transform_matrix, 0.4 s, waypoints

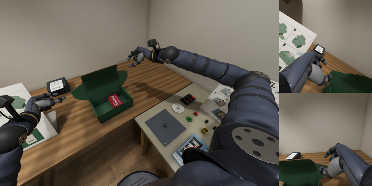R 601 -235 280, 39 66 -65, 92 -21 33, 21, tips 15 22 124, 15 72 125, 6 44 74, -10 40 66, -22 39 59. L 581 144 210, 55 -75 -37, -81 -59 0, 21, tips 15 -21 124, 15 -72 125, 6 -44 75, -10 -40 66, -21 -39 59. Base. Head -28 45. Camera 121 -38 553, 62 -33 -71, -47 -88 0
right matrix: -0.081 0.919 0.387 0.601 0.724 -0.213 0.657 -0.235 0.685 0.333 -0.647 0.280; gripper: 0.021; thumb: 0.015 0.022 0.124; index: 0.015 0.072 0.125; middle: 0.006 0.044 0.074; ring: -0.010 0.040 0.066; little: -0.022 0.039 0.059
left matrix: 0.222 -0.807 0.547 0.581 -0.298 -0.591 -0.750 0.144 0.928 0.003 -0.372 0.210; gripper: 0.021; thumb: 0.015 -0.021 0.124; index: 0.015 -0.072 0.125; middle: 0.006 -0.044 0.075; ring: -0.010 -0.040 0.066; little: -0.021 -0.039 0.059
base: 0.000 0.000 0.000
head: -0.488 0.787

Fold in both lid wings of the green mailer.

right matrix: 0.095 0.944 0.317 0.639 0.417 -0.327 0.848 -0.280 0.904 0.051 -0.424 0.237; little: -0.021 0.040 0.059
left matrix: 0.223 -0.807 0.547 0.587 -0.298 -0.591 -0.750 0.136 0.928 0.004 -0.372 0.206; ring: -0.009 -0.040 0.066
